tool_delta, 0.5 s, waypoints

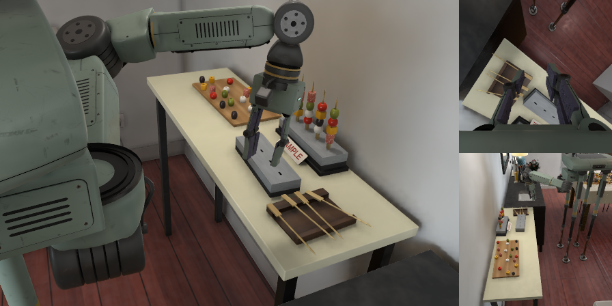R 81 413 675, -14 98 -13, -89 -6 46, 41. Base. Camera 598, 2 53 85, 100 -4 0

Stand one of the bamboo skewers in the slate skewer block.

R456453521511523439485
